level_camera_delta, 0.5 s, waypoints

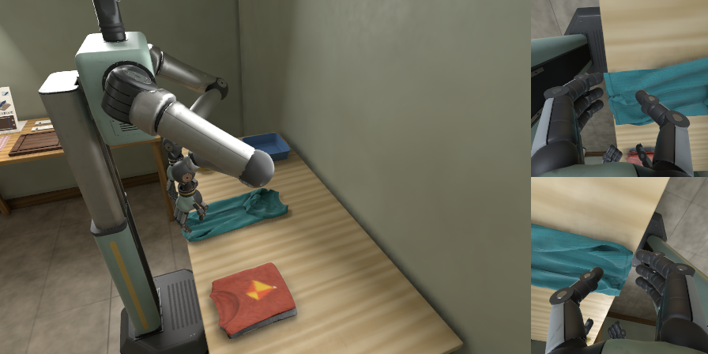R -267 789 845, 0 100 6, -74 4 -67, 48, tips 0 -33 145, 23 32 146, 0 32 147, -23 32 147. L -341 791 1015, 4 100 -6, 97 -2 22, 47, tips 0 33 145, 23 -32 146, 0 -32 147, -23 -32 146. Base. Camera 897, 0 57 82, 100 0 0

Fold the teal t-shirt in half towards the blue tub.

R467551520503544500501t500499500i500500500m500500500r500500500 L493555471499485496502t500501500i500500500m500500500r500500500 B500500500
